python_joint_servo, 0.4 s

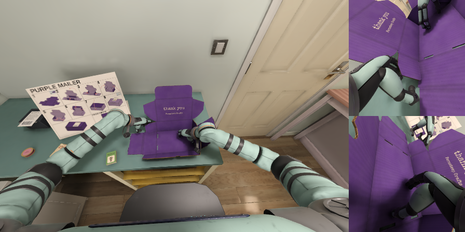R joints 28 38 -51 107 50 -64 25, 409 -87 14, 9 -6 -99, 62 78 1, 65, tips 12 0 104, 17 78 105, 3 78 105. L joints 30 40 -37 92 78 -63 -3, 477 153 39, 3 -4 -100, -58 81 -5, 25, tips 13 -14 91, 13 -66 91, 6 -36 62. Torso joints 349. Base. Head -3 49. Camera 85 -2 625, 64 -3 -77, -5 -100 0
right.servo_j([0.495, 0.663, -0.897, 1.862, 0.880, -1.115, 0.444])
right.gripper.move(0.065)
right.move_thumb(0.012, 0.000, 0.104)
right.move_index(0.017, 0.078, 0.105)
right.move_middle(0.003, 0.078, 0.105)
left.servo_j([0.526, 0.692, -0.640, 1.613, 1.367, -1.104, -0.059])
left.gripper.move(0.025)
left.move_thumb(0.013, -0.014, 0.091)
left.move_index(0.013, -0.066, 0.091)
left.move_middle(0.006, -0.036, 0.062)
torso.move(0.349)
base.move(0.000, 0.000, 0.000)
head.move(-0.051, 0.848)

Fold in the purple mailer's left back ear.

right.servo_j([0.491, 0.657, -0.904, 1.841, 0.873, -1.104, 0.433])
right.gripper.move(0.064)
right.move_thumb(0.013, 0.001, 0.104)
right.move_index(0.018, 0.078, 0.105)
right.move_middle(0.003, 0.077, 0.105)
left.servo_j([0.428, 0.648, -0.640, 1.862, 1.018, -1.217, 0.453])
left.move_thumb(0.013, -0.013, 0.091)
left.move_index(0.013, -0.065, 0.092)
left.move_middle(0.005, -0.036, 0.062)
